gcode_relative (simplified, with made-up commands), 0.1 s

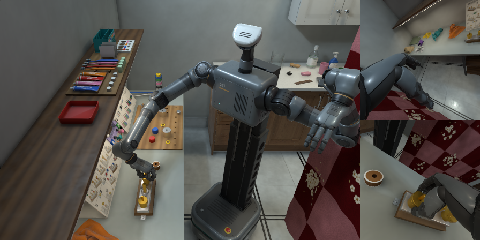R 563 -191 83, 0 1 -100, -55 84 1, 41, tips 17 16 124, 26 74 125, 6 73 125, -13 40 66. L 267 443 544, 0 0 -100, -100 0 0, 96, tips 17 13 122, 29 -106 123, 6 -107 125, -18 -107 121. Base. Camera 1125 593 1158, -58 -56 -60, -69 72 0

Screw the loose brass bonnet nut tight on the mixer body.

T1 G91 G1 X-0.1 Y0.0 Z-0.3 A0.1 B-0.1 C-2.2 S23.6
T1 M100 (thumb) 0.4 6.3 -1.0
T1 M100 (index) -0.5 -2.9 -0.1
T1 M100 (middle) 0.0 -2.9 -0.5
T1 M100 (ring) 0.0 0.0 -1.0
